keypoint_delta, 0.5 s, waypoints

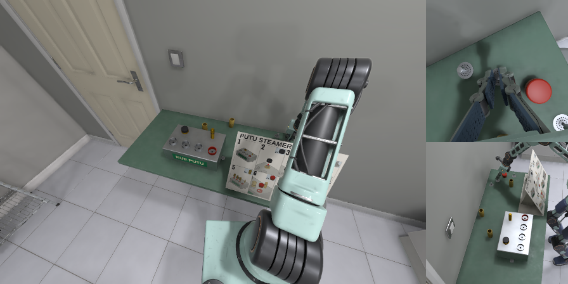R 472 660 586, 19 91 36, 89 0 -46, 10. Camera 703, 0 76 65, 100 0 0

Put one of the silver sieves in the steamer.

R377383499480499499466499519
